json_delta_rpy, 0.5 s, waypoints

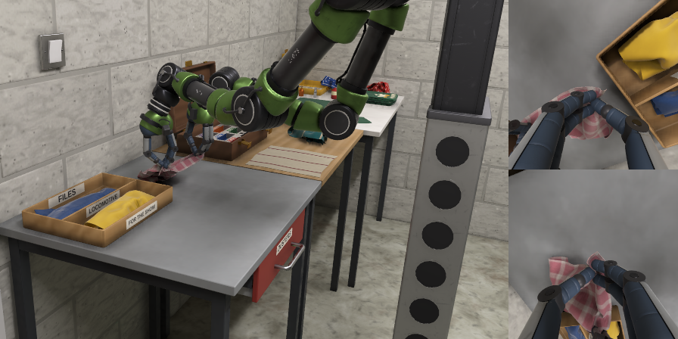R 603 -176 894, 6 6 -100, -99 16 -5, 0, tips 0 -6 146, 12 6 147, -12 6 147. L 632 -23 895, -11 -11 -99, 68 71 -16, 0, tips 0 5 145, 12 -4 146, -12 -4 147. Base. Camera -108 1220 1381, 33 -89 -33, -93 -37 5

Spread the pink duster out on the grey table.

{"right": {"position": {"x": 0.5, "y": 0.2, "z": 44.5}, "thumb": {"thumb_x": 0.0, "thumb_y": 16.6, "thumb_z": -8.9}, "index": {"index_x": 0.0, "index_y": -13.2, "index_z": -5.9}, "middle": {"middle_x": 0.0, "middle_y": -12.7, "middle_z": -6.1}}, "left": {"position": {"x": 0.5, "y": 0.0, "z": 44.8}, "thumb": {"thumb_x": 0.0, "thumb_y": -14.3, "thumb_z": -7.4}, "index": {"index_x": 0.0, "index_y": 10.6, "index_z": -5.7}, "middle": {"middle_x": 0.0, "middle_y": 12.5, "middle_z": -6.8}}}
